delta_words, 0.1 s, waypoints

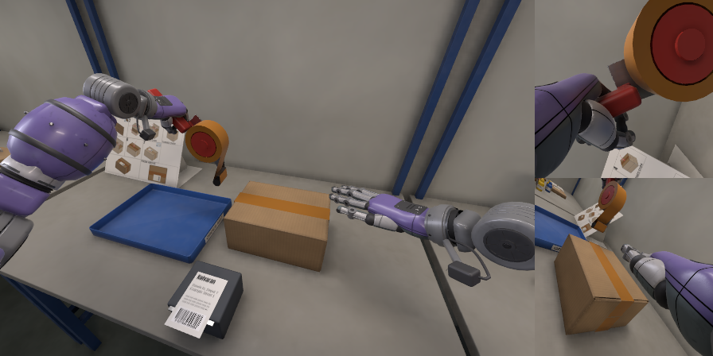R 201 340 319, -23 92 32, -54 -39 75, 28, tips 55 104 74, 26 141 100, 4 154 102, -18 145 97. L -272 208 608, -28 76 59, -65 30 -70, 0, tips 17 -39 124, 20 -40 100, 5 -37 67, -9 -33 63. Base. Head 23 32. Camera 518, 0 53 85, 100 0 0

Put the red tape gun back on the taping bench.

R up 1 close 1t500500500i500499500m500499501r500500500 L up 2 near 1 tipnear 1 tipright 1t502486496i499505495m500498494r500500499 B500500500 E499499
